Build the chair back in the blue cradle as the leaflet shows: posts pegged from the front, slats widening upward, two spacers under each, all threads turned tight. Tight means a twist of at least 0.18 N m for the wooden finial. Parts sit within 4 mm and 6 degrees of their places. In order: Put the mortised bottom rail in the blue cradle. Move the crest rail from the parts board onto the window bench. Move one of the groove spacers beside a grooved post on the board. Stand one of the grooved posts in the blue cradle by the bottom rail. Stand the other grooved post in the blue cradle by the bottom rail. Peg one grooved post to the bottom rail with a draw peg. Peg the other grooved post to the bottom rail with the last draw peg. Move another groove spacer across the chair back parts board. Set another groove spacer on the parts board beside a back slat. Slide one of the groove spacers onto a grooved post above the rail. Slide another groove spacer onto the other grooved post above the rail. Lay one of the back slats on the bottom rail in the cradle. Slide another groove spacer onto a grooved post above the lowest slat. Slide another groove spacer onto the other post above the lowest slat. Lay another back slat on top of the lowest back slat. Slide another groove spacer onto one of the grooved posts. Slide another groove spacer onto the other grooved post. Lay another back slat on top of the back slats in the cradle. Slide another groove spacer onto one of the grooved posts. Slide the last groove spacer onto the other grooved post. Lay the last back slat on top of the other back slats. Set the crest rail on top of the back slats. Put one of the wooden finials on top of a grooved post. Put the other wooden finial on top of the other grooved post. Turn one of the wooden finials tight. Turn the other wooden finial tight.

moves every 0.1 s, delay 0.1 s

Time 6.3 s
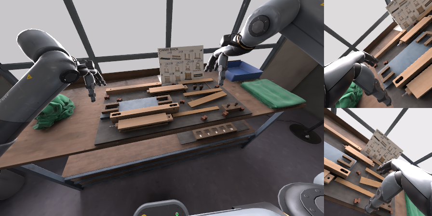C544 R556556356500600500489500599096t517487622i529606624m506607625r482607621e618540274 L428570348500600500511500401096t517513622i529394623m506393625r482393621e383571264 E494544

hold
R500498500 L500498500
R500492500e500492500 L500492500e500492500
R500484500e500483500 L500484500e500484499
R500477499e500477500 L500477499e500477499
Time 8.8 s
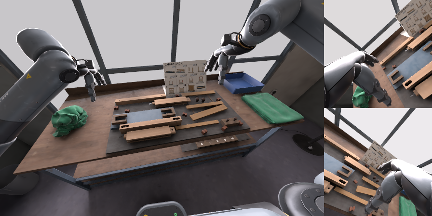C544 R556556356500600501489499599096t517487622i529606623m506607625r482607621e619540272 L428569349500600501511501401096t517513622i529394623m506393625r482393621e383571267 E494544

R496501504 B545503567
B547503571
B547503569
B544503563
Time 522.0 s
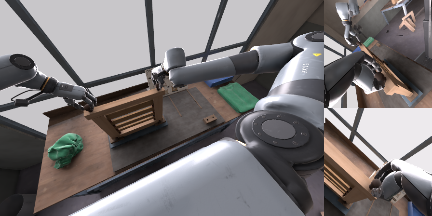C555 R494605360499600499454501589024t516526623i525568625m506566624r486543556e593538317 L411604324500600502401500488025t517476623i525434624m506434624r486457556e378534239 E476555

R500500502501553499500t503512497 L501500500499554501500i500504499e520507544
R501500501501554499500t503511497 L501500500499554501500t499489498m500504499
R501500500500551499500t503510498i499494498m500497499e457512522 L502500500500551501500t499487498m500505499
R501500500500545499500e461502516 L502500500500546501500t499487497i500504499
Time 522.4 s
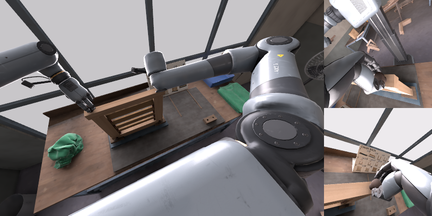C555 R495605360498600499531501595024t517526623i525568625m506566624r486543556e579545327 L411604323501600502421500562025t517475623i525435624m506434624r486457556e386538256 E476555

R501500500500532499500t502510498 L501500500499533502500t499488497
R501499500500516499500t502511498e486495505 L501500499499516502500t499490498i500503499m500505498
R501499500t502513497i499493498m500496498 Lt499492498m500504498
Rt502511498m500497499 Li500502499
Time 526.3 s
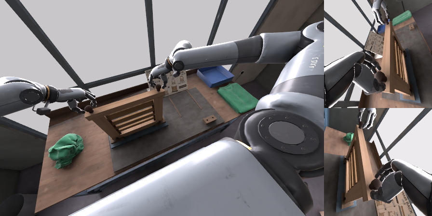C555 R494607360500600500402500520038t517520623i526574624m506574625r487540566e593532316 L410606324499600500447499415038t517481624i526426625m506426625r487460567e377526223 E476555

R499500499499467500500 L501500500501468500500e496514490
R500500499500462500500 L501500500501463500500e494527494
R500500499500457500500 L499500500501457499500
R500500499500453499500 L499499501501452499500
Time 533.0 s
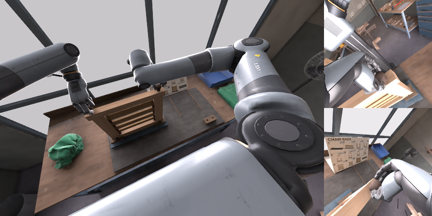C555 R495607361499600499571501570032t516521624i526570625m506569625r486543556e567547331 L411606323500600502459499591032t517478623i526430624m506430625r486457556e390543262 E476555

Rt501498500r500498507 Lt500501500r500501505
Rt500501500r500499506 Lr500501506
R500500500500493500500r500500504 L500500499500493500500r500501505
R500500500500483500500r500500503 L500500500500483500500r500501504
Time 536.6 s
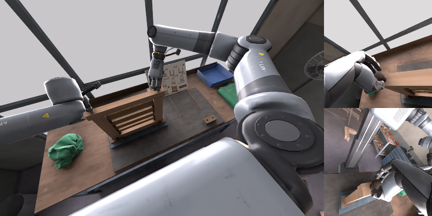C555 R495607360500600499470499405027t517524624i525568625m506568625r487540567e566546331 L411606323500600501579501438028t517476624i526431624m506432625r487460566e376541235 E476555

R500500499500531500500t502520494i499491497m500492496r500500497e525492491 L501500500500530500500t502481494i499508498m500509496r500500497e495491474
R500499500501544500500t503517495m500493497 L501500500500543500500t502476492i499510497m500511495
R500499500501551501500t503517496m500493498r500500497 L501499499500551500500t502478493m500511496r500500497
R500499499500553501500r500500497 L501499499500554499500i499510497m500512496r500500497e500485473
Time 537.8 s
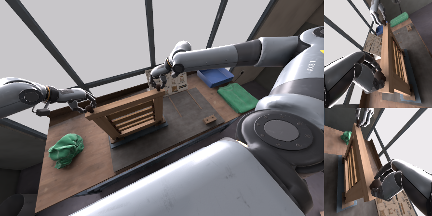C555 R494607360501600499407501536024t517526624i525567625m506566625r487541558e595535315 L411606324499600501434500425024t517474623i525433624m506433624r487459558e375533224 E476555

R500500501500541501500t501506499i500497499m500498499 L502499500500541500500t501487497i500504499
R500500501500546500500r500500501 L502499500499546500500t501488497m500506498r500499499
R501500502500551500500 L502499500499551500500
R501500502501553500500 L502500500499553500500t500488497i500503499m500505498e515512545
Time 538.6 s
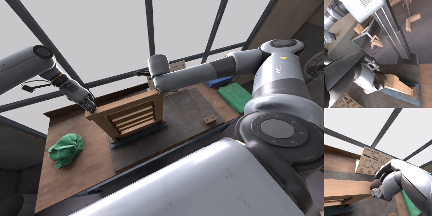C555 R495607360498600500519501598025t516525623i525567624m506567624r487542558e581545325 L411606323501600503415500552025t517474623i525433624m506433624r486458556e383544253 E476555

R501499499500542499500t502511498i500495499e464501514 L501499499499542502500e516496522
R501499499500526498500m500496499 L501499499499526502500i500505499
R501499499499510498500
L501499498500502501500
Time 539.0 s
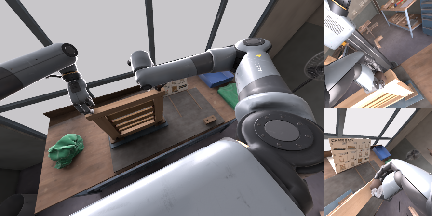C555 R495607360498600500570501572024t516526623i525567624m506567625r486543557e568547331 L411607323501600502458499591024t517474623i525433624m506433624r486458556e389543262 E476555

Re499495500 Lt499490497i500503499m500505498
R501499500500500500500t502509498 Lt499493498i500502500m500504499
Rt502508498i500496499m500497499
Lt499492498
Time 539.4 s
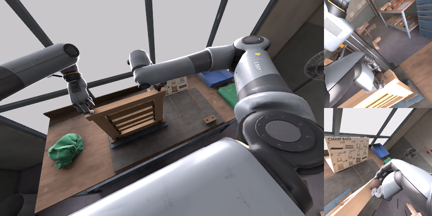C555 R495607360499600499571501570024t516526624i525567624m506567625r486543557e567546332 L411606323501600502459499591025t517474623i525433624m506433625r486458556e389543262 E476555

Rt501508498 Lt499491498m500505498
hold
Rt501509498
Rm500496499
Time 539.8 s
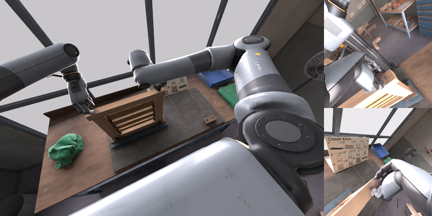C555 R495607360499600499571501570025t517525623i525567624m506567625r486543557e567546331 L411606323501600502459499591025t517474623i525433624m506433625r486458556e389543262 E476555

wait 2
Rt501505499i500498499m500498499 Lt500495499i500501499m500502499
Rt500501500i500499500m500500499 Lt500499500i500501500m500501500
Rt500499500i500501500m500501500 Lt500501500i500499500m500499500
Rt500499500i500502500m500502500 Lt500502500i500498500m500498500
Rt500498500i500503500m500503500 Lt500502500i500497500m500498500
R501500500t500498500i500503500m500503500 Lt500502500i500497500m500497500
Rt500496500i500505500m500506500r500499503 Lt500504500i500496500m500495500r500501503
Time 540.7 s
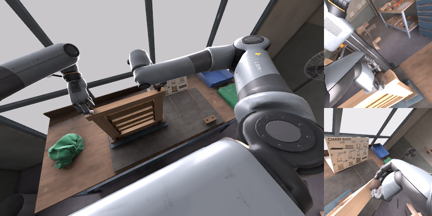C555 R495607361499600500571501570030t516522624i526569624m506568624r486543557e566546332 L411606323501600502459499591030t517477624i526431624m506431625r486458556e389543262 E476555

Rr500499505 Lt500504500m500496500r500501505
Rt501497499r500499505 Lr500501505
Rt501500500m500501500r500499505 Lt500501500i500499500r500501506
R500500499500496500500r500499505 L500500499500496500500r500501505
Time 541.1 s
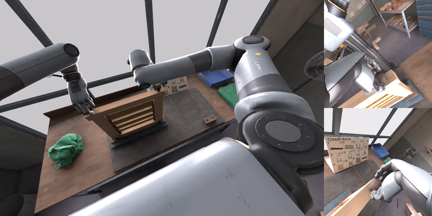C555 R495607361499600499571501570038t516519624i526573624m506574624r487542561e566546331 L411606323501600502459499591038t517481624i526427624m506426625r487459560e389543262 E476555

R500500500500487500500t500501500r500499504 L500500500500487500500t500499500r500501505
R500500500500474500500r500499503 L500500500500474500500e493496491
R500499500500460500500 L501499500500460500500
R500499499500451500500 L501499499500451499500
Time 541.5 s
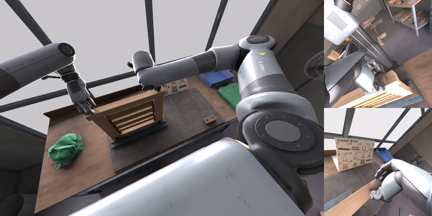C555 R495607361499600499556501583038t517519623i526574624m506574624r487541566e571545330 L411606323500600502442499581038t517481624i526427624m506426625r487460566e388543260 E476555

R500499498501447501500e543487476 L501499499500447499500e480494464
R500500498501446501500 L500499499500446499500
R500500498500446501500 L500499500500446499500
R500500499500448501500 L500500500501449499500e487485458
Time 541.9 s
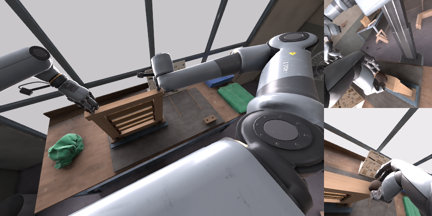C555 R494607360500600499483501599038t517519623i526574624m506574624r487540567e587540321 L411606323499600501402499519038t517480624i526427624m506426625r487460567e380540246 E476555

R500499500500452501500 L500499501501452499500
R500499501500455501500e508484490 L499499501501455499500
R500499501500459501500 L499500500500459500500
R500499501500463501500 L499500500501462500500e500484477
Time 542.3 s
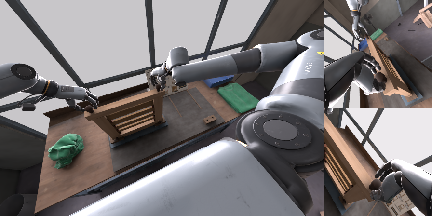C555 R494607360500600499422501563038t517519623i526574624m506574624r487540567e595535314 L411606324499600501414500450038t517480624i526427624m506426625r487460567e376534230 E476555

R500500500500465500500 L500501500501464500500
R499499500500466500500 L501500500501466500500
R499499500500467500500e490512511 L501500500501467499500
R500500499499466500500 L501500500501467499500
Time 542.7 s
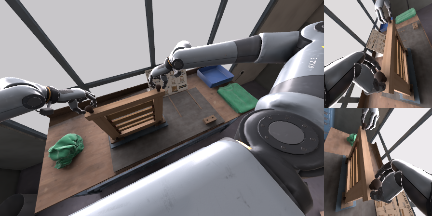C555 R494607360500600500401500515038t517519623i526574624m506574624r487540567e592532316 L410606324499600500452499412038t517480624i526427624m506426625r487460567e376529222 E476555

R500500499499462500500 L502500500500463500500e495520493
R500499500500457500500 L501500500500457500500
R500500500500452499500 L498501500501452500500
R500501500500449499500 L499499501501450500500
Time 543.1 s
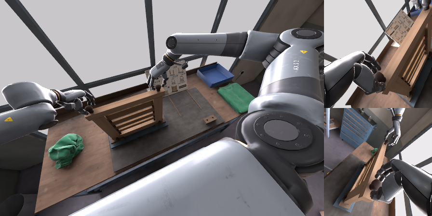C555 R494607360499600500408499460038t517519623i526574624m506574624r487540567e585539323 L411606324500600499506499400038t517480624i526427624m506426625r487460567e374535220 E476555

R500501500500450499500 L499500501501451500500
R501501500500455499500e462508516 L500500501500455500500
R502500500500467499500 L501500500499467501500
R501499500500485498500 L501499499499484501500
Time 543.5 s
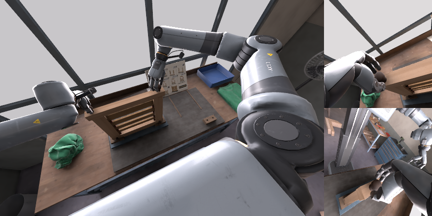C555 R495607359498600500457499410038t517519623i526574624m506574624r487540567e570545330 L410606324501600501569500428038t517480624i526427624m506426625r487460567e375541231 E476555

R501499499500496498500
hold
R501500499
hold
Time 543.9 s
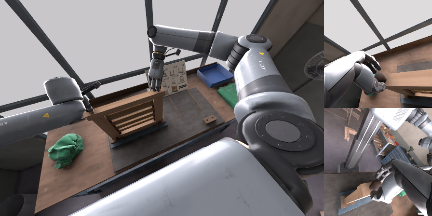C555 R495607360500600499470499405038t517519623i526574624m506574624r487540567e566545332 L410606324500600501579500439038t517480624i526427624m506426625r487460567e376541235 E476555

hold
R499502501 L499501501
L499501501
hold
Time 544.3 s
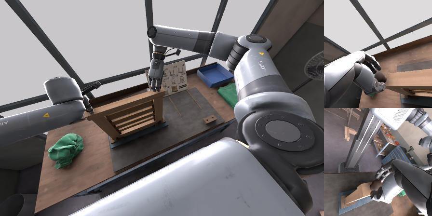C555 R495607360500600499470499405038t517519623i526574624m506574624r487540567e566545331 L410606324500600501579500438038t517480624i526427624m506426625r487460567e376541235 E476555

hold
R500499499t500502500i500498500m500497500 L500500499t500497500i500501500m500503500
R500498499t500504500i500496500m500495500 Lt500495500i500504500m500505500
Rt500504500m500495500 Lt500495500m500505500
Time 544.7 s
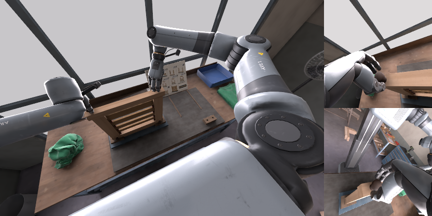C555 R495607360500600499470499405038t517519623i526573624m506574624r487540567e566546332 L410606324500600501579500438037t517480624i526427624m506426625r487460567e376542235 E476555

R500499500500502500500t500504500i500496500m500495500 L500500499500502500500t500496500i500504500m500505500
R500500500500510500500t500504500i500496500m500496500 L500500499500510500500t500501500i500504500m500504500
R500500500500520500500t500504500 L500500500500520500500t500499500i500499501m500501500
R500500500500535500500t500502500i500499500 L501500500500534500500t501489497i500503499m500504498r500500499e496489473
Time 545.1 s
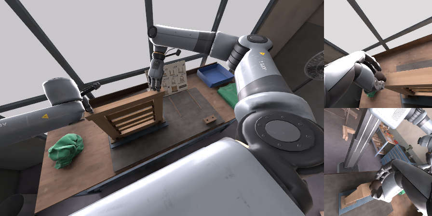C555 R495607359500600499464499407028t517523623i525568624m506567625r487540567e567545331 L410606324500600500575500434028t517476624i525432624m506432625r487460567e376541233 E476555

R500500499501546501500t501512498i500496499m500495498r500500498 L501500500500546500500t502479494i499507498m500508496r500500497
R500500499501551501500t502520494i499491497m500491496r500500497e540483479 L501498499501552500500t502476493i499510497m500510496
R500499500500551501500 L502498499501551500500t501480494i499508498r500500497
R500499500499545501500t503518495i499490498m500491497r500500497 L501498501501545500500i499509498m500511496r500500497e502485490
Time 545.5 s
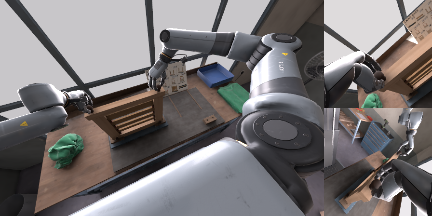C555 R494607360501600500417501444024t516526623i525567624m506565624r487540565e581541325 L410607324499600499523500403023t518473623i525433624m506433624r487460564e374537221 E476555

R499499501500539501500t503517496i499491498m500492498r500500497 L500498502501539499500t501482495i499508498r500500497
R499499501501536501500t503516496 L500498502500536499500t501483495m500510496r500500497
R500500500501536501500t502515496i499492498m500494498r500500497 L500499501500536500500t501484496i500506499m500509497r500500497
R501500500500536501500t502513497i500494498m500495498 L501498500501536501500t501486497i500505499
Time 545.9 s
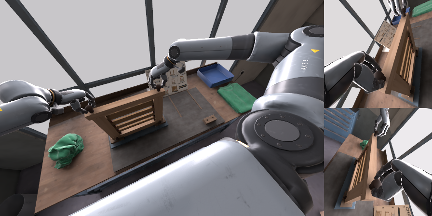C555 R494607360501600499400501502023t517526623i525567624m506565624r487540562e591535317 L411607324500600500463500407023t517473623i525433624m506433624r487460561e375532220 E476555

R500500499500535501500t502511498i500495499m500496499r500500497 L502498500500536500500t501487497m500508498r500499498e499514516
R499500499500537500500t502509498m500497499e507511496 L502499500500538500500t501488497i500505499m500507498r500499498
R499500500500540500500r500501498e505520500 L502499500500540500500t500489497i500503499m500506498
R499500501501543501500t502508498i500496499 L502499501499543500500t500491498i500502499m500504498r500499499
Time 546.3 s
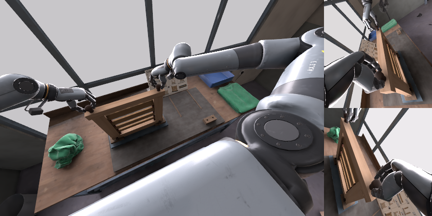C555 R494607360500600499415501553024t516525623i525567624m506565624r487540558e595536314 L410606324499600502421500439024t517474623i525434624m506434625r487459558e375536227 E476555

R500500501501547500500r500501499 L502499500499548500500t500491498
R500500501500551500500m500498499r500501499 L502499499499552500500i500501500r500499499
R500500501500553500500t502510498m500497499r500501499 L502499500499554501500t500489498i500502500r500499499
R500500501500554500500t502511498i500495499r500501499e462515527 L502499500499555501500t500488497m500504499e519509545
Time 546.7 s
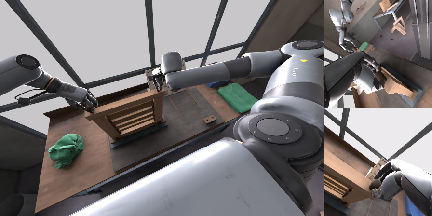C555 R494607360499600499468501595025t516525623i525567624m506565624r487542557e591544319 L411607324500600502400500503025t517475624i525434624m506434624r487458557e378543242 E476555

R501500501500554499500t502512498m500496499e456509526 L502499500499554501500t499488497e522501540
R501500500500551498500t503512498 L502500499499552501500
R501500499500546498500t503511498e459505517 L501500499499547502500t499490497e519500527
R501500499500536499500e468491512 L501499499499536502500t499490498e514495518
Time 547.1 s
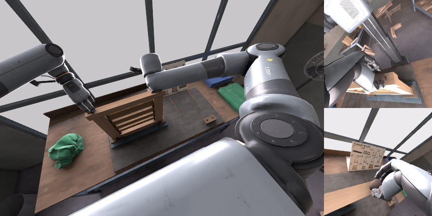C555 R495607361498600499544502590024t516525623i525567624m506565624r486542556e575550328 L411607323502600502431499573024t518474623i525433624m506434624r486457556e386545258 E476555

R501500500500519499500t502509498m500496499 L501499499499520502500t499491498
Rt502508498i500495499m500497499
L500500499500501501500t499492498i500502499
Rt501507498i500496499 Lt499494499m500503499
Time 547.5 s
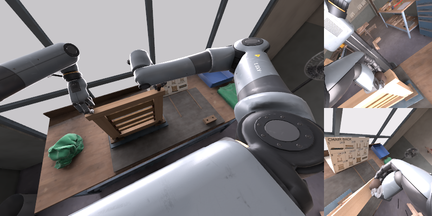C555 R495607361499600500571501570024t517525624i525567625m506565624r486542556e567547331 L411606323501600501459499591024t517474623i525433624m506434624r486457556e390544263 E476555

Rt501508498
Rt501509498i500495499 Lt499493499
Rt502511498m500497499 Lt499492498
R501499500t502512498i500494499m500496499 L501499499t499490498i500503500m500505499
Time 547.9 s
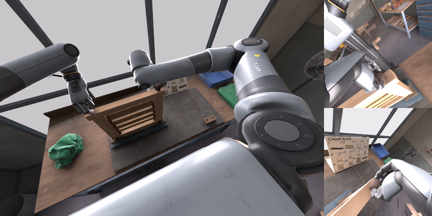C555 R495607361499600500571501571025t517525623i525567624m506565624r486542556e567547331 L411606323501600502459499591025t517475624i525433624m506434624r486457556e389544262 E476555

Lt500491498
R501499500t501511498 Lm500505498
Rt501510498i500496499m500497499 Lt500492498m500505498
Rt501508498m500498499 Lt500493498
Rt501506499i500497499m500499499 Lt500494499i500502500m500504499
Rt500503500i500499500m500499500 Lt500497500i500501500m500501500
Rt500499500i500501500m500500501 Lt500500501i500499500m500499500
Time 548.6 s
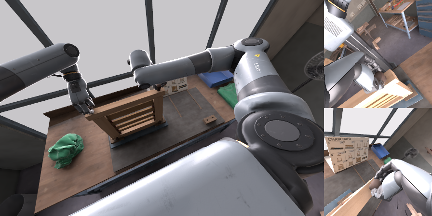C555 R495607361499600500571501571026t517524624i525567625m506565625r486542556e567547331 L411606323501600501459499591026t516475624i525433625m506433625r486457556e389544262 E476555

Rm500501500 Lt500501500m500499500
Rt500499500i500502500m500502500 Lt500501500i500498500m500498500
Rt500499500i500503500m500503500 Lt500502499i500497500m500497500
Rt500496500i500505500m500505500r500500501 Lt500504499i500495500m500495500r500500501
Rt500495500i500505500m500507500r500499505 Lt500505500m500494500r500501505
Lt500504500m500496500r500503506
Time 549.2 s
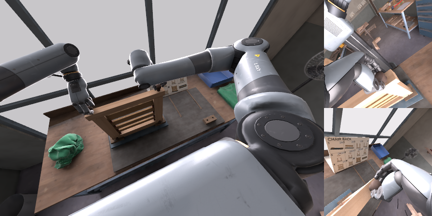C555 R495607361499600500571501570032t516521624i526571625m506568625r486542556e567547331 L411606323501600502459499591032t516478624i526429625m506430625r486457556e389544262 E476555

Rt500499500r500499505 Lt500501500r500502507
Rt500502500r500499505 Li500499500r500501505
R500499499500493500500r500499505 L500500500500492500500r500500504
R500499499500482500500 L500500500500482500500
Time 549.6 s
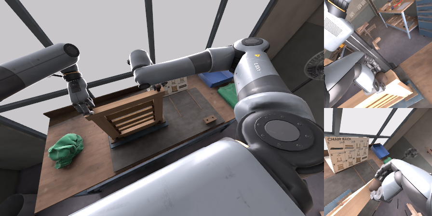C555 R495607361499600500571501570039t517518624i526574625m506574625r487541563e567547331 L411606323501600502459499591038t516481623i526427625m506426625r487460564e389544262 E476555

R499500500500468500500r500500502 L500500500500468500500e490498485
R499500500500455500500 L501500499500455500500r500500501
R500500499501448500500e541484479 L501499499500448499500e480494468
R500499498501447501500 L500499499500447499500
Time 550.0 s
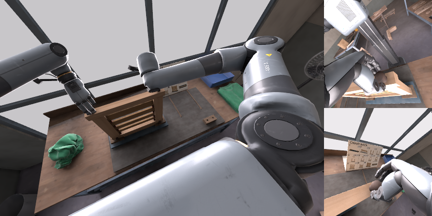C555 R494607360499600499534501594038t517519624i526574625m506574625r487540566e576545328 L411606323499600501424499565039t516481623i526426625m506426625r487460566e385543256 E476555

R500499498500447501500 L500499500501447499500e482488460
R500500499500447501500 L500499500501447499500
R500500500500449501500 L500499500500450499500
R500499500500453501500e513484486 L500500501500453499500
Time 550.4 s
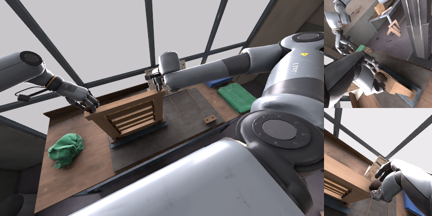C555 R494607360500600499457501590038t517519624i526574625m506574625r487541566e592539318 L411606324499600501400499492039t516481623i526426625m506426625r487460567e378538240 E476555

R500499500500457501500 L499500501501456500500
R500499501500461501500 L499500500501461500500e499481474
R500500501500464500500 L500500500501464500500
R500499501500465500500 L500500501501465500500
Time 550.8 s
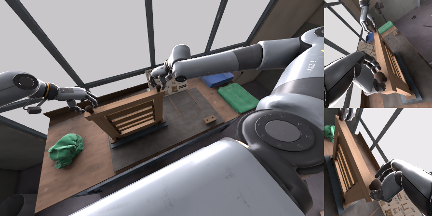C555 R494608360500600499411500546038t517519624i526574625m506574625r487541566e595534314 L410606324499600500426499433039t516481623i526426625m506426625r487460567e376532226 E476555

R500499500500466500500 L501500500501466499500
R499500499499466500500e489513512 L501500500501467499500
R499500499499465500500 L501500500501466500500e497513491
R500500499499460500500 L501500500501461500500e495525494
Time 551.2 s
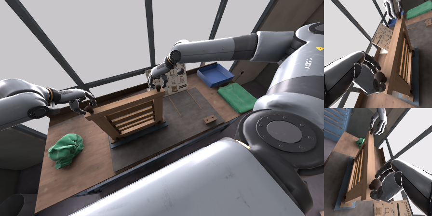C555 R494607360500600500400500497038t517519624i526574625m506574625r487541566e591535318 L410606324500600500468500405039t516481623i526426625m506426625r487460567e376530220 E476555

R500499500500456500500 L499500500501455500500
R500500500500451500500 L499500501501451500500
R501501500500449499500 L500500501500449500500
R501501500500452499500 L500500501500452500500e503511535
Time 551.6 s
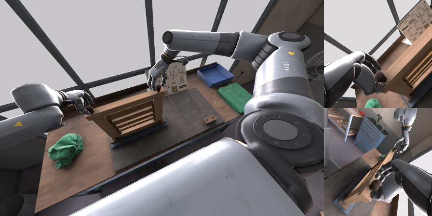C555 R494607360499600500422499438038t517519624i526574625m506574625r487541566e580542326 L410606324500600501531501405039t516481623i526426625m506426625r487460567e374539222 E476555

R501500501500458499500 L500500500500458500500
R501500500500474498500 L500500499500474501500
R501500499500490498500
L501499498
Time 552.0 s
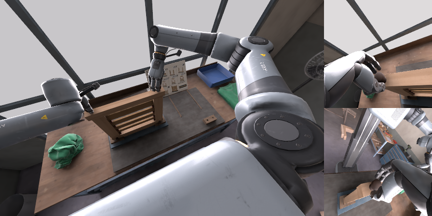C555 R495607359499600499468499405038t517519624i526574625m506574625r487541566e567546331 L410606324500600502578501437039t516481623i526426625m506426625r487460567e376542233 E476555

L501499498499500500500
hold
R500500501
hold
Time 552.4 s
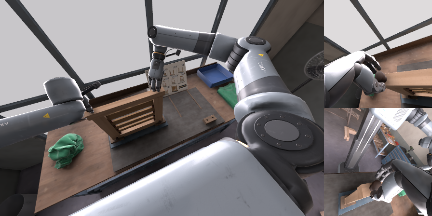C555 R495607360500600499470499405038t517519624i526574625m506574625r487541566e566547332 L410606324500600501579500438039t516481623i526426625m506426625r487460567e376543235 E476555

hold
hold
hold
R500500499
